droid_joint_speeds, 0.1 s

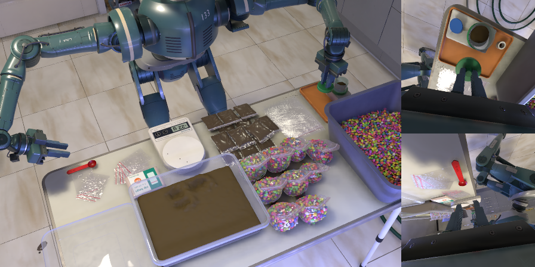R joints 7 100 -38 69 157 -95 54, 298 -521 108, 2 80 -59, -100 3 0, 27. L joints 71 86 -67 110 -90 94 -56, 373 435 113, -1 1 -100, 98 18 -1, 15. Torso joints 212. Base. Camera 1314 -442 1233, -61 24 -76, 39 92 -2

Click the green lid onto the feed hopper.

[0.00, -0.01, 0.01, -0.01, 0.00, 0.00, 0.00, 0.76, 0.08, 0.07, 0.11, -0.24, 0.05, 0.18, -0.31, 1.00, 0.000, 0.000, 0.000, 0.00]
